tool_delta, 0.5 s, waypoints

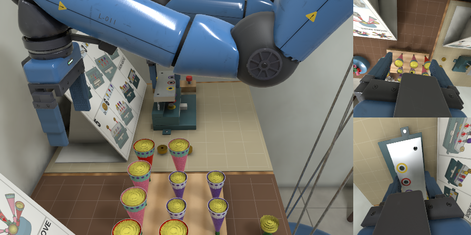R -55 451 879, 0 100 0, -100 0 5, 58. L -196 303 470, 0 100 0, 12 0 99, 94. Base. Camera 1343, -3 55 84, 100 5 0

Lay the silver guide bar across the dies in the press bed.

R501502507500500500490 L500500500 B500500500
